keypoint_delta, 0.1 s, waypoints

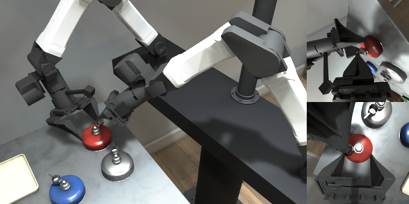R -199 708 663, 37 89 -25, -58 1 -82, 75. L -163 666 679, -80 59 -13, 60 74 -29, 0. Camera 742, -1 67 74, 100 2 0

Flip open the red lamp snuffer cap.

R500499499496500500501501507 L503519514499499503499499503
